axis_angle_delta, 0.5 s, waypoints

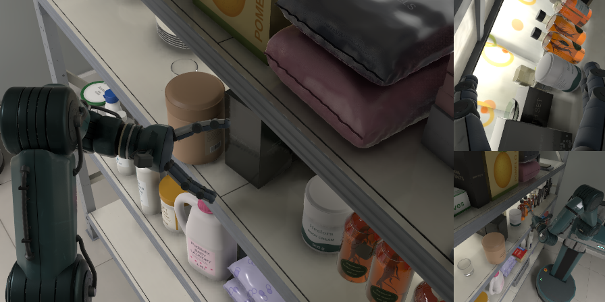R 281 -345 225, -70 -71 -11, -31 43 -85, 106, tips 0 -63 122, 10 62 123, -10 62 123. Camera -379 59 1034, 59 -38 -71, -55 -84 0

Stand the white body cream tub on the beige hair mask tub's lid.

position: 0.6 -1.7 -4.4; rotation: 0.61 0.72 0.34 43.9; middle: 0.0 0.0 0.0
